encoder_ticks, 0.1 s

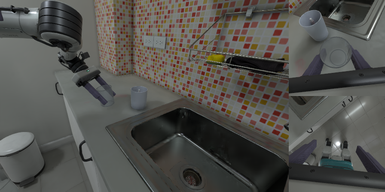R joints 134 3 -95 75 -47 99 -106, 370 44 555, 0 0 -100, 0 -100 0, 128. L joints 92 1 115 128 -45 -103 37, 375 469 251, 71 -7 -70, -15 -99 -6, 69. Torso joints 392. Camera 608 -65 537, -10 90 -43, 99 14 5
3569,2079,971,2906,1513,3169,844,128,3096,2059,3361,3504,1537,871,2467,69,392

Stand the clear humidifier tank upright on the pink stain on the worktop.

3569,2079,971,2906,1513,3169,844,128,3090,2109,3324,3540,1487,907,2539,64,392
